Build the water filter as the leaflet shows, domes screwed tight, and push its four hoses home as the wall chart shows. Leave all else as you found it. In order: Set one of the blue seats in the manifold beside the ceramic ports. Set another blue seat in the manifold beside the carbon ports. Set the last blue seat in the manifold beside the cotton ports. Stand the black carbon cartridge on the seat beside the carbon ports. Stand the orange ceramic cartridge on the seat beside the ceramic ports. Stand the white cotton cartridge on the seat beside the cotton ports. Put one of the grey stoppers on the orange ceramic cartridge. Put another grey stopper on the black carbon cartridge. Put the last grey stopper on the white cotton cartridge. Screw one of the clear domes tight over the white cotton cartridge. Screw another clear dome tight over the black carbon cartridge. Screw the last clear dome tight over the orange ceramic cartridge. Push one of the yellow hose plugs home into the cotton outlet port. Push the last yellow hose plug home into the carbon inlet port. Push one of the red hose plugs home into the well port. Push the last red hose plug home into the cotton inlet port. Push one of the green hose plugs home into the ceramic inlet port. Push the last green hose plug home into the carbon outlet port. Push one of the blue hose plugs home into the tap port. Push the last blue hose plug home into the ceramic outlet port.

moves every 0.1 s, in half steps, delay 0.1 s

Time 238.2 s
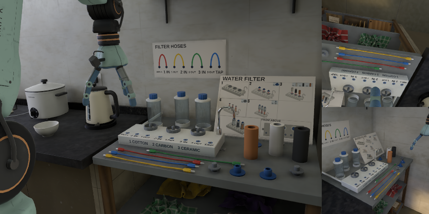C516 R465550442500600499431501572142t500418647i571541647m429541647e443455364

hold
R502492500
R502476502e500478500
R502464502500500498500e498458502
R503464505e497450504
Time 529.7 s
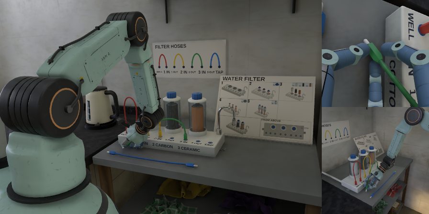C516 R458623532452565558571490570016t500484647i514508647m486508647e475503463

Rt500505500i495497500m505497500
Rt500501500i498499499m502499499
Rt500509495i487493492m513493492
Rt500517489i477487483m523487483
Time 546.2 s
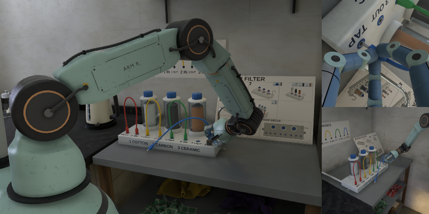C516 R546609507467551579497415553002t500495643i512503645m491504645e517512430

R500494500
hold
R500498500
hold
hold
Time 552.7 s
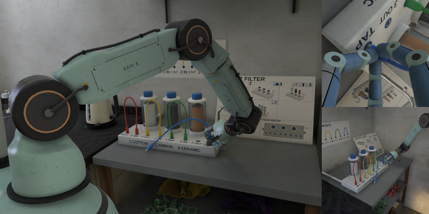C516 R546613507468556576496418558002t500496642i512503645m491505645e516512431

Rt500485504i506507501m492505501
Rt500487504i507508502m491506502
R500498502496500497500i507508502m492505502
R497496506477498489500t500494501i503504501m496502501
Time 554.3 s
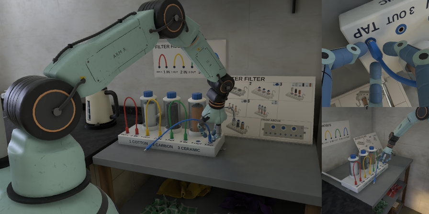C516 R545611509490594533473466590021t500482647i516509647m484510647e501498442

Rt500505500i495497499m504498500
Rt500505500i499499499m504498500
Rt500505500m504498500
Rt500500499m505497500
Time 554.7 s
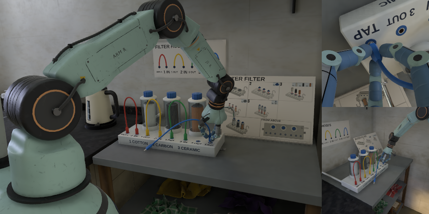C516 R545611509490594533473466590012t500487647i513507647m488507647e501498442

Rt500508496i487493494m510494494
Rt500514492i478488487m517489488
Rt500516491i477487485m518489486
Rt500516491i479488486
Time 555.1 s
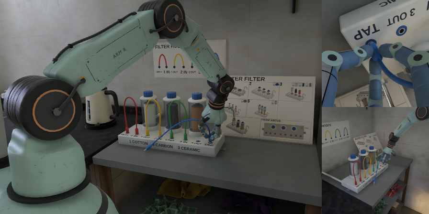C516 R545611509490594533473466590008t500488646i512506646m490505646e501498442

R500500500
R500506500m518491488
R500512500
R500518500t500516491i478487485m519490486
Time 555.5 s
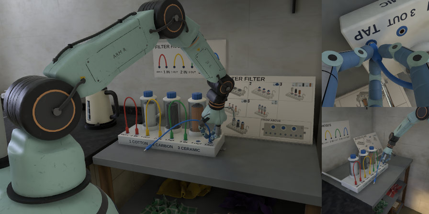C516 R545611509490594533473466590007t500489645i511507646m490506646e501498442

R500526502t500517490i476485482m522487484
R500530502t500519489i473483480m524486481
R500532502t500520488i473483479m526484480
R500526502
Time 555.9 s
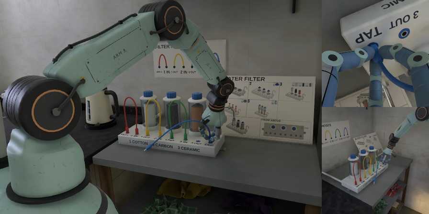C516 R545613509490594533473465590007t500491644i511508646m490507645e502500443

hold
R497520504
R497512504
R498508502
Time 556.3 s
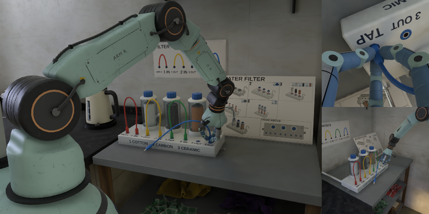C516 R545614509491594534473465590007t500491644i510509646m490507645e502500443

R500504502
R500504502
hold
hold
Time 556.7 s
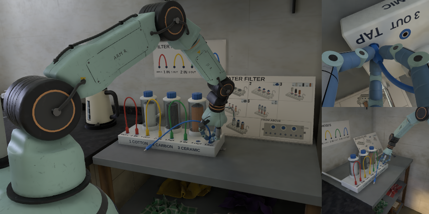C516 R545613509490594533473466590007t500491645i511508646m490506645e502500443

R500500502
R498498502
Rt500517490i476485483m523487483
R500498500t500515491i479487486m520489486
Rt500517490i477486484m523487484
Rt500516491i478486485m521488486
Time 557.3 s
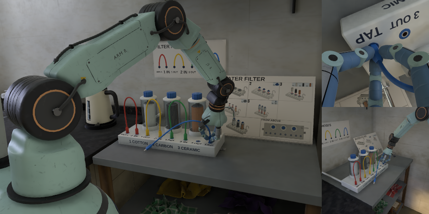C516 R545613509490594533473466590007t500490645i511508646m490506646e501499443

Rt500514492i480488487m519490488
hold
hold
R498496500
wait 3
Rt500511495i486491492m514493492
Rt500503499i496497498m504498498
Rt500499500i501501500m499501500
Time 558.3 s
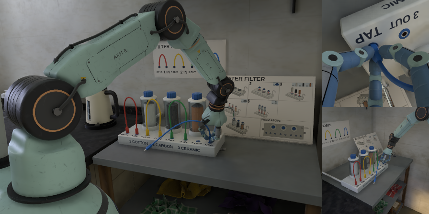C516 R545613509490594533473466590008t500489646i511507646m489506646e501499443

R500498500t500497500i503502500m497502500
Rt500495499i504503499m496503499
Rt500489500i509505500m491505500
Ri507503500m493504500
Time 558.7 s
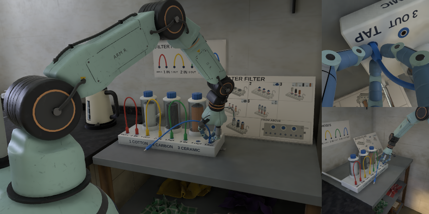C516 R545612509490594533473466590017t500485646i515510646m486508646e501499443

Rm495503501
hold
hold
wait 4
R501494496
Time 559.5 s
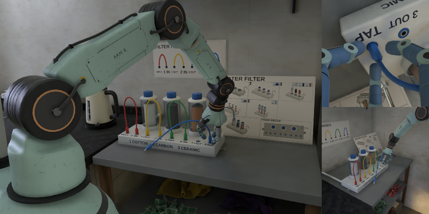C516 R545612509490594533473466590032t500476646i521512646m480512647e501499442

R506478485
R512464471
R511464463500502502500
R502472460501506506500
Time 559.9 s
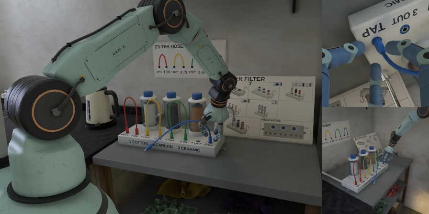C516 R547606503490594533473465590032t500476646i521512646m480512647e501494439

R480478457502512512500
R454482457501520518500
R428486469502528527500
R407492485503534533500
